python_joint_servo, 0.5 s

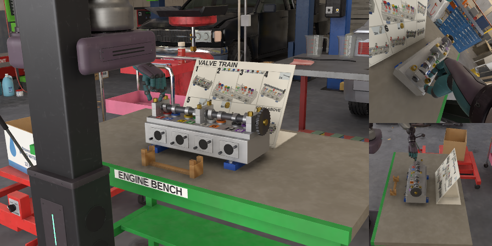R joints -82 79 -53 106 -142 -42 -88, 405 146 176, -1 0 -100, 23 -97 0, 13, tips 15 27 124, 15 66 125, 6 44 74, -10 40 66, -22 39 59. Torso joints 916. Base. Camera -735 -826 499, 77 57 -27, 59 -81 -3
arm.servo_j([-1.439, 1.376, -0.932, 1.846, -2.470, -0.737, -1.529])
arm.gripper.move(0.013)
arm.move_thumb(0.015, 0.027, 0.124)
arm.move_index(0.015, 0.066, 0.125)
arm.move_middle(0.006, 0.044, 0.074)
arm.move_ring(-0.010, 0.040, 0.066)
arm.move_little(-0.022, 0.039, 0.059)
torso.move(0.916)
base.move(0.000, 0.000, 0.000)

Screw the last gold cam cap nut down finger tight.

arm.servo_j([-1.444, 1.377, -0.933, 1.853, -2.458, -0.725, -1.532])
arm.gripper.move(0.007)
arm.move_thumb(0.015, 0.031, 0.124)
arm.move_index(0.016, 0.062, 0.125)
arm.move_little(-0.021, 0.039, 0.059)
